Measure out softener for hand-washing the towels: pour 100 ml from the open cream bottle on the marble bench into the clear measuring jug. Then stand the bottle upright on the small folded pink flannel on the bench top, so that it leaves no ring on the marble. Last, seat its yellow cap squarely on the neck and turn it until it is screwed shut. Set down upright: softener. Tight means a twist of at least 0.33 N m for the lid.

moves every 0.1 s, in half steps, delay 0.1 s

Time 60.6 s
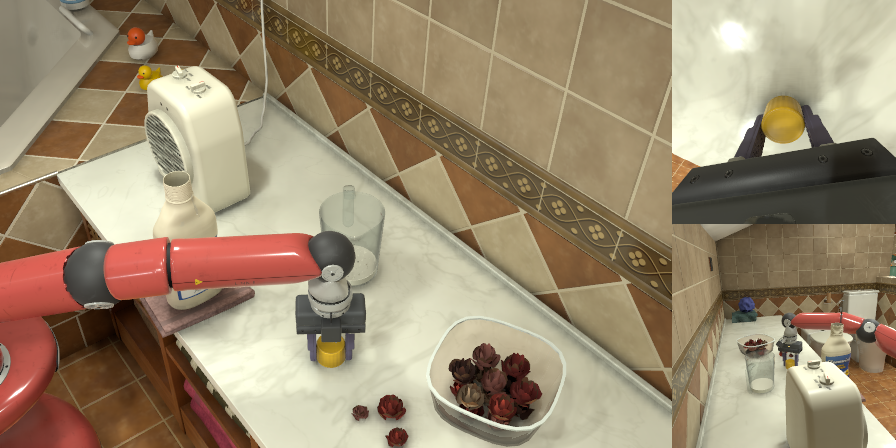C541 R498749453500600500600500503049e411695448

hold
hold
hold
hold
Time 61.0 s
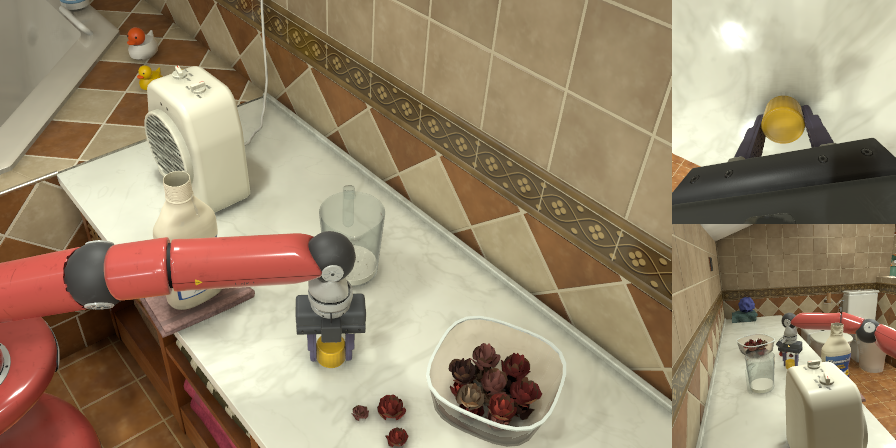C541 R498749453500600500600500503048e411695448

hold
hold
hold
R497496503
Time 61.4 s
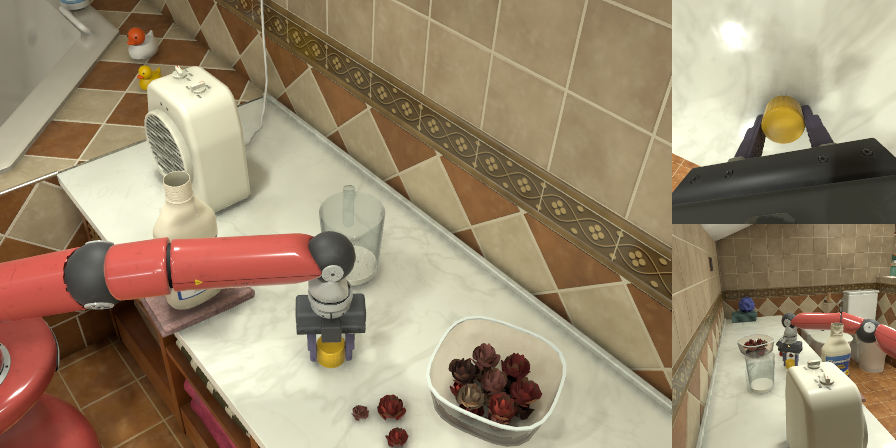C541 R498749453500600500600500503048e411695448

hold
hold
hold
R487470502500492500500
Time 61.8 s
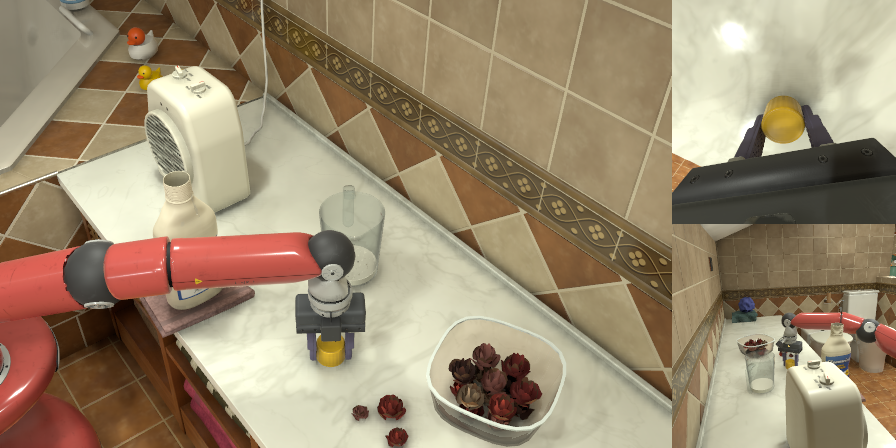C541 R498749453500600500600500503048e411695448

R475440505500482500500e482468490
R459404510499474497500e465440484
R448390517499472496500e452424484
R441380527500472494500e442416490
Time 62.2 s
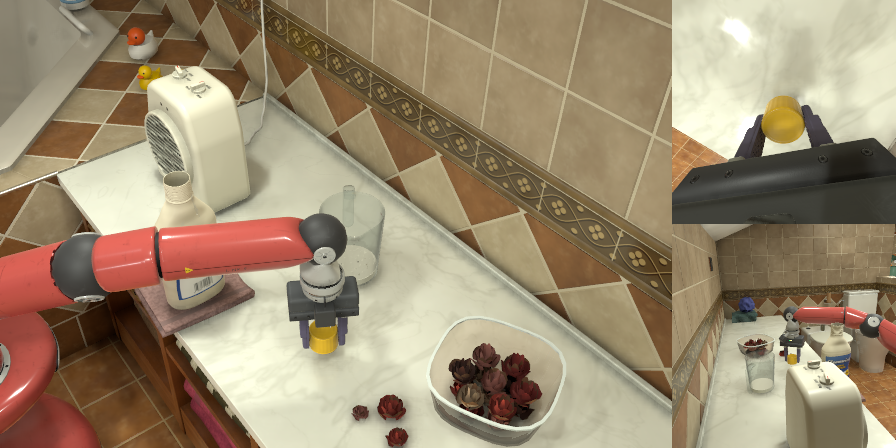C541 R491732455502600500598498519048e403683446

R438382530500472494500e441422495
R437384532500472494500e441430502
R436382534501472492500e441436506
R436384534501472492500e442442508
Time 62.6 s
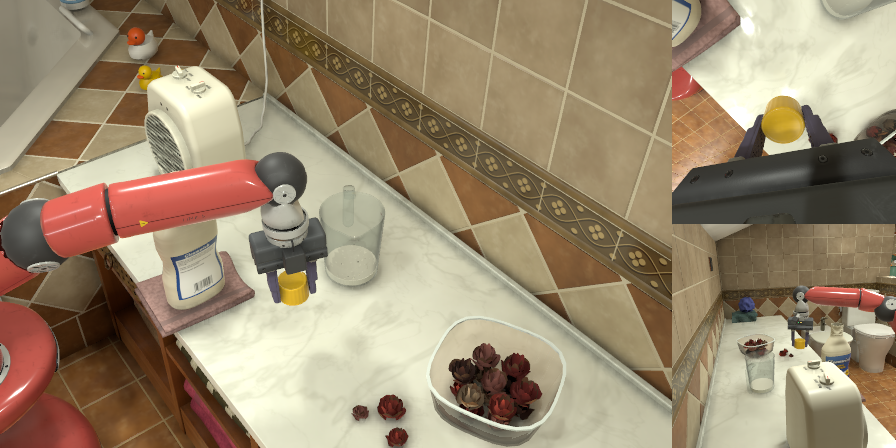C541 R479708462507600500592493539048e390667445

R434384533501472492500e444448509
R432388534499468491500
R429392538499464491500
R422398540497458491500
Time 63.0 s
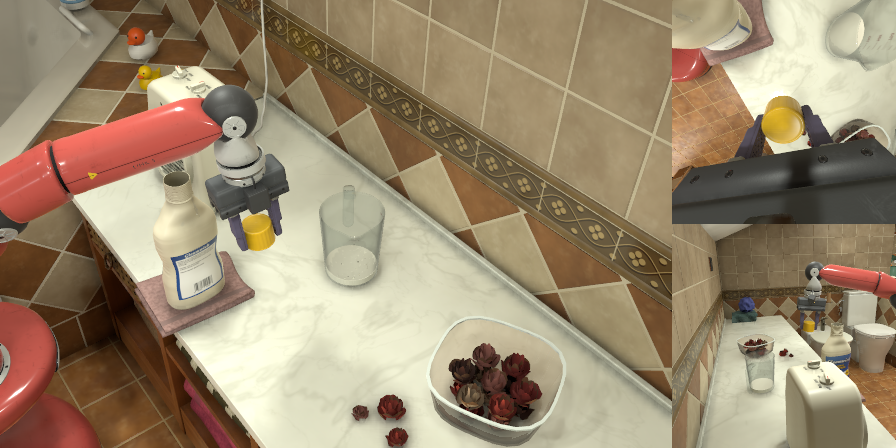C541 R465686469513599502580488558048e377656448

R412408543496450488500
R398432547492438485500
R391456549490432484500
R402486543491444489500e376454533
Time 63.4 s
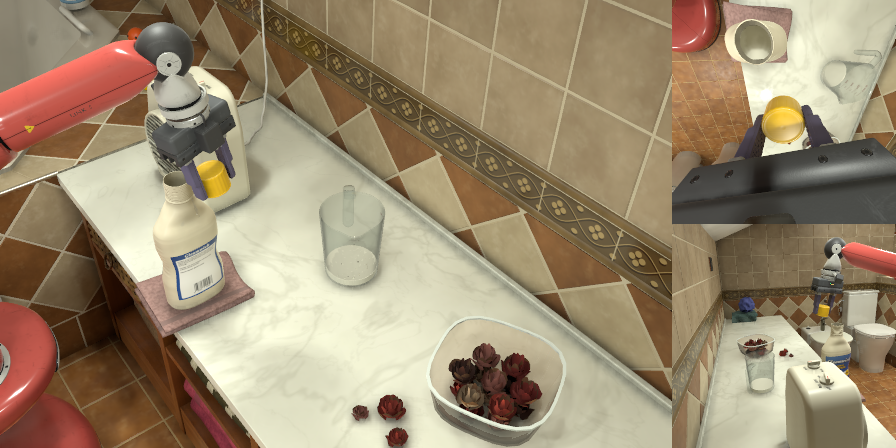C541 R445671479522597504548485586048e355645451

R419504535493462496500
R441514525494476498500
R456512517496486499500
R471510512498492499500
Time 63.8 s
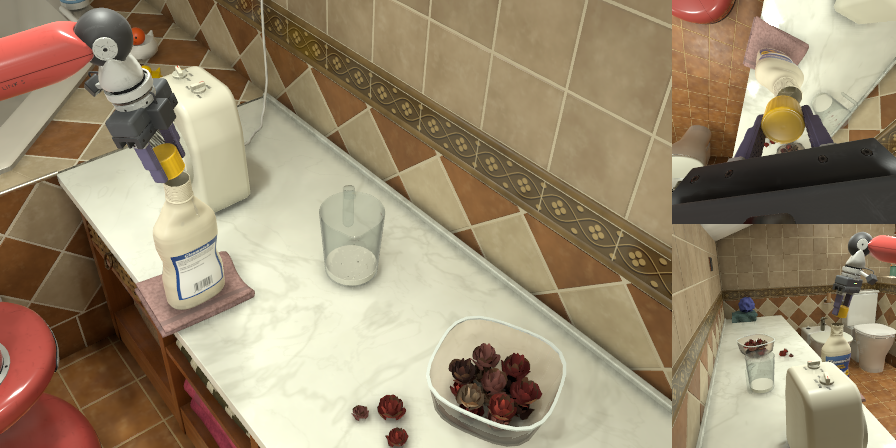C541 R432673485524597504529488595048e336639467

R483504507500496500500e474500553
R491500501
hold
hold
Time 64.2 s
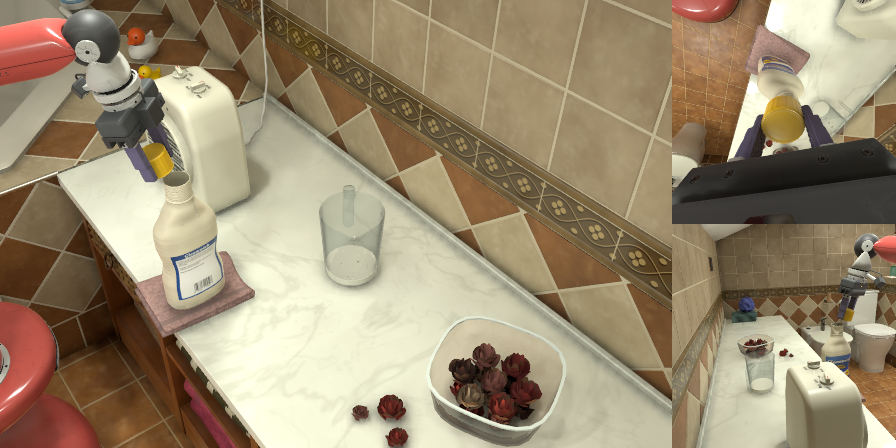C541 R430674487524597505527489596048e333639474

hold
hold
hold
R499500496
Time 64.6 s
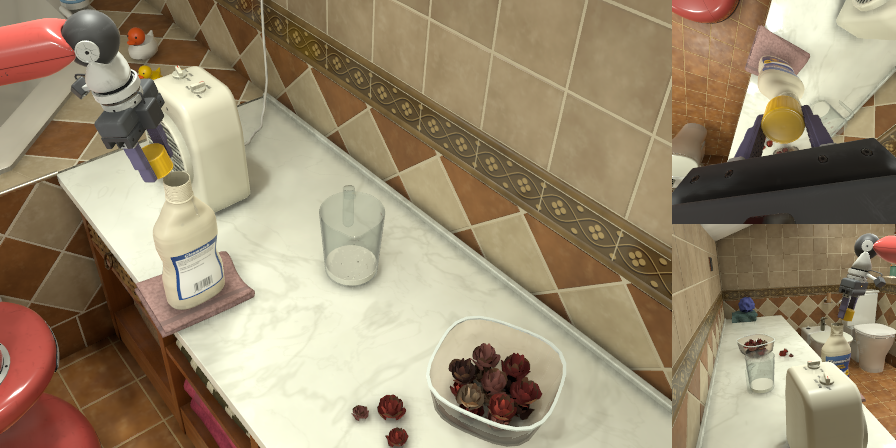C541 R430674486524597505527489596048e333639474

hold
hold
hold
R501502498
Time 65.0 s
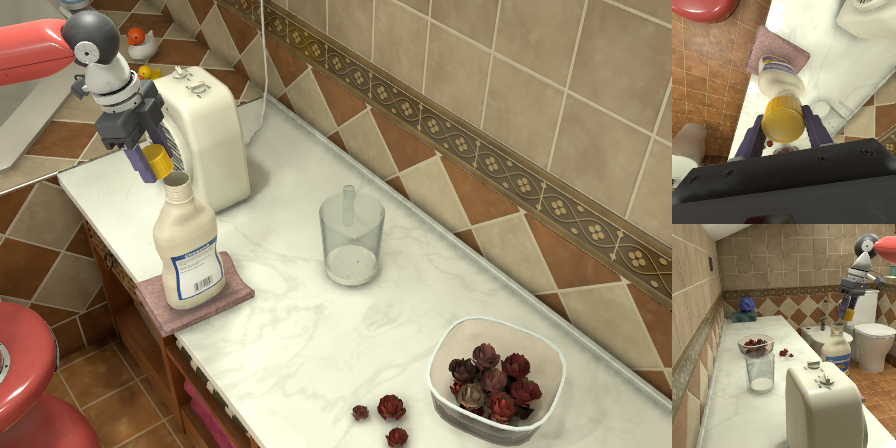C541 R430674486524597505527489595048e333639474

R504504499
R509506499
R509506499
R508506501
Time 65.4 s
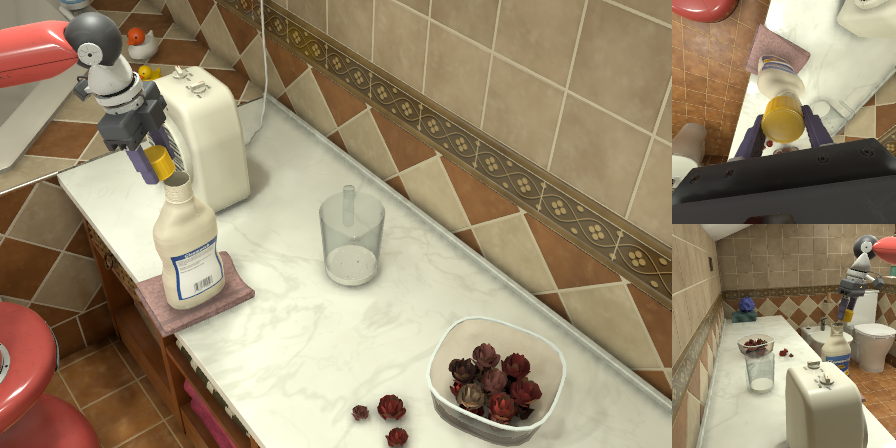C541 R432675486524597505527489595048e334639470

R508506502
R508506501
R508506501
R508506501
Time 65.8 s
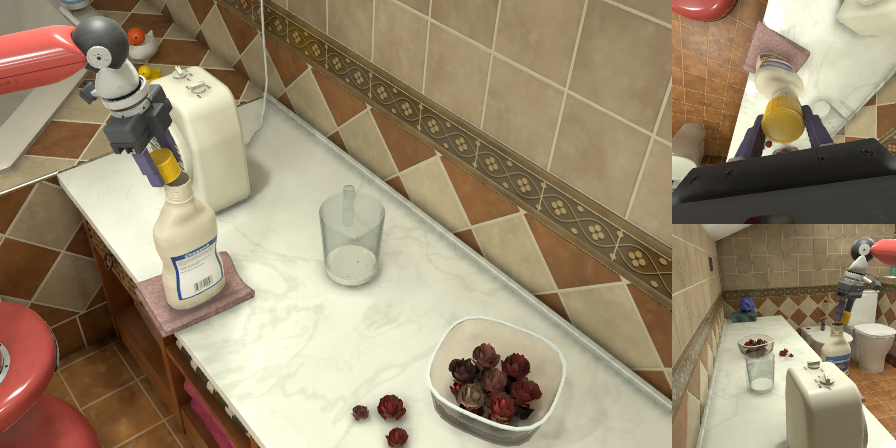C541 R434677487524597505527489595048e337639466

R508506501
R508506501
R510504501
R510502501
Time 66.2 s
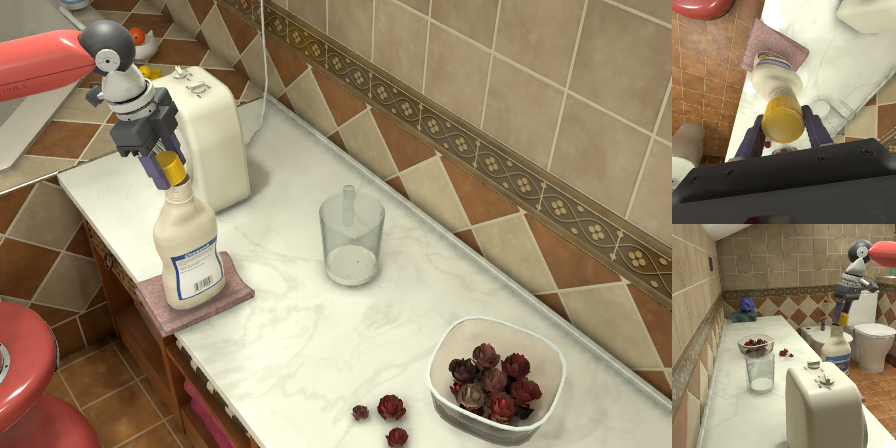C541 R435678487524597505527489596048e340640461

R509502499
R506504500499500504500
R502504501499500508500
R503506499496500518500
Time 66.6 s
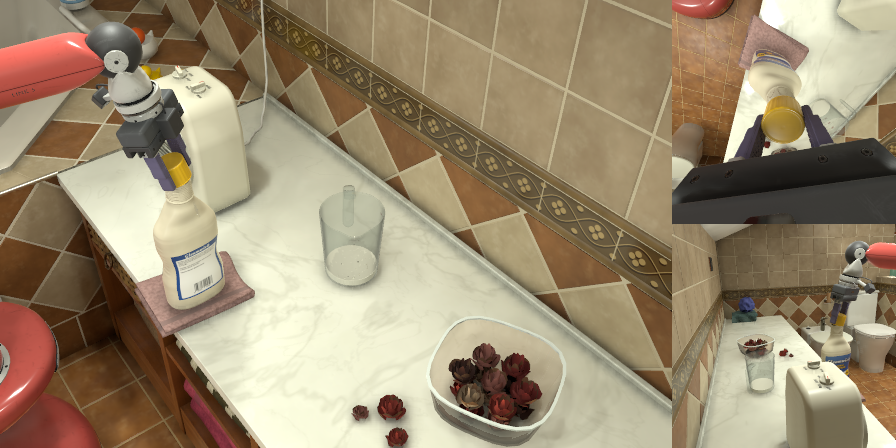C541 R437679487522597504528490596048e345641456

R501506498494500523500
R501510498493500527500
R498510499496500524500
R498510499497500516500
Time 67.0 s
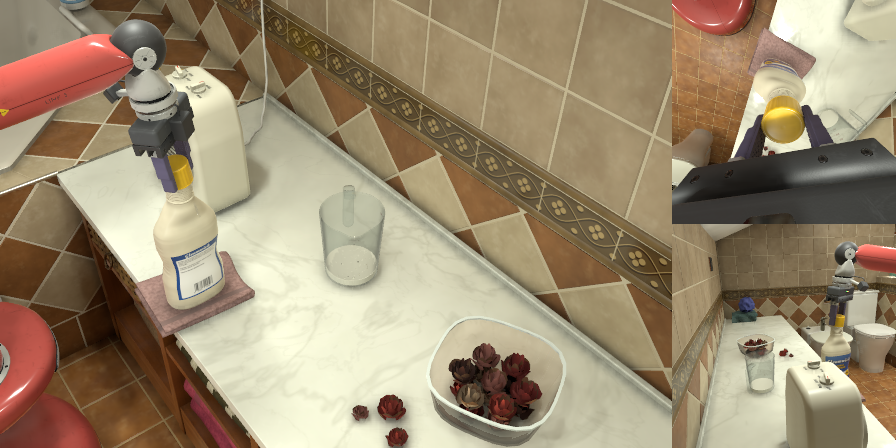C541 R437680487505600501529498596048e359646451

R496510499498500508500
R496510499499500502500
R498510499
R498510499
